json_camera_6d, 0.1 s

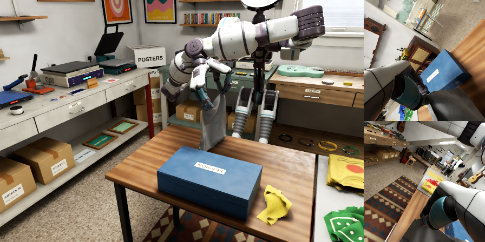R 210 -156 1245, 15 92 36, 87 5 -49, 0, tips 19 49 154, 26 63 155, 6 62 154. L 111 -67 1061, 44 86 24, 33 -41 85, 0, tips 21 -48 154, 30 -63 155, 6 -62 155. Base. Camera 1456, -2 -91 -42
{"right": {"position": [0.210, -0.156, 1.245], "rotation": [0.468, -0.385, 0.796, 0.871, 0.046, -0.490], "gripper": 0.000, "thumb": [0.019, 0.049, 0.154], "index": [0.026, 0.063, 0.155], "middle": [0.006, 0.062, 0.154]}, "left": {"position": [0.111, -0.067, 1.061], "rotation": [-0.833, 0.292, 0.471, 0.335, -0.411, 0.848], "gripper": 0.000, "thumb": [0.021, -0.048, 0.154], "index": [0.030, -0.063, 0.155], "middle": [0.006, -0.062, 0.155]}, "base": [0.000, 0.000, 0.000]}

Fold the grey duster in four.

{"right": {"position": [0.199, -0.148, 1.257], "rotation": [0.467, -0.385, 0.796, 0.871, 0.045, -0.490], "gripper": 0.000, "thumb": [0.024, 0.077, 0.143], "index": [0.028, 0.045, 0.148], "middle": [0.007, 0.057, 0.151]}, "left": {"position": [0.099, -0.059, 1.074], "rotation": [-0.831, 0.280, 0.480, 0.349, -0.410, 0.843], "gripper": 0.000, "thumb": [0.024, -0.075, 0.144], "index": [0.028, -0.045, 0.148], "middle": [0.007, -0.054, 0.151]}, "base": [0.000, 0.000, 0.000]}
